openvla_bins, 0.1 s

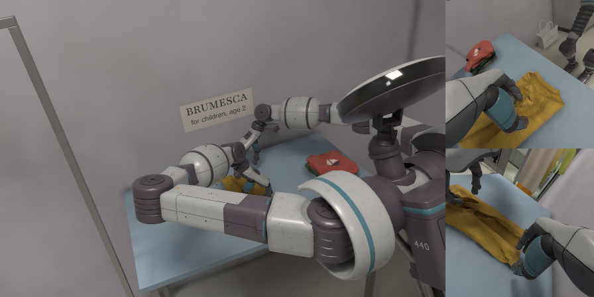R 127 70 1696, 14 84 53, -91 31 -26, 35, tips 21 30 153, 30 85 155, 6 86 154. L 134 219 1475, -9 87 49, -98 2 -21, 46, tips 21 -25 153, 30 -91 154, 6 -91 154. Base. Camera 1030, -13 -84 -53

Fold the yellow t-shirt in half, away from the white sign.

128 128 128 128 128 128 76 128 128 128 128 128 128 128 128 128 122 129 126 128 128 128 98 128 128 128 128 128 128 128 128 128 128 128 128
